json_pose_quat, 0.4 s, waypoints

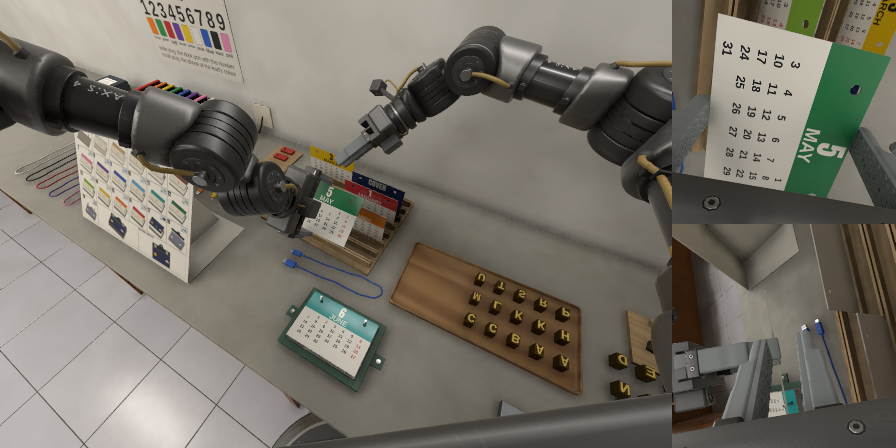R 599 -77 230, -6 77 -63, 61 -47 -64, 20. L 533 -11 165, 52 -41 -75, 60 -45 66, 104. Base. Head -6 50. Camera 128 -8 584, 64 -7 -76, -11 -99 0
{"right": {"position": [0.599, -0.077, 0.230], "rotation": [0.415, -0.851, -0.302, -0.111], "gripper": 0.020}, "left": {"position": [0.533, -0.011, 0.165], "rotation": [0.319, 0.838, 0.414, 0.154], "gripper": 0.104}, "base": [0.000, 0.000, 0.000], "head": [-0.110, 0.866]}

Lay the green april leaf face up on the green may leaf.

{"right": {"position": [0.634, 0.001, 0.198], "rotation": [0.222, -0.871, -0.377, -0.224]}, "left": {"position": [0.370, 0.001, 0.132], "rotation": [0.105, 0.886, 0.448, 0.051], "gripper": 0.098}, "head": [-0.111, 0.866]}
